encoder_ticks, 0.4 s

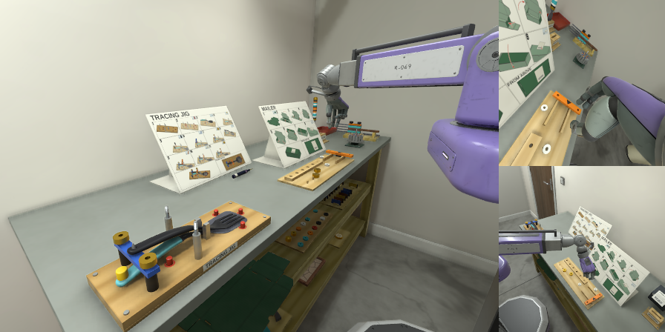R joints 41 88 62 -34 -75 73, 441 -461 184, 0 1 -100, -31 -95 -1, 32, tips 15 24 122, 23 71 123, 6 72 122, -8 31 79, -18 32 71. Torso joints 704. Base. Camera 282 664 358, 43 -84 -32, -89 -46 -1
2511,3051,62,1656,1191,2875,32,15,24,122,23,71,123,6,72,122,-8,31,79,-18,32,71,704,0,0,2048

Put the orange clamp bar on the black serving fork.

2601,2981,99,1654,1301,2840,32,15,24,122,23,71,123,6,72,122,-8,31,78,-17,32,71,704,0,0,2048
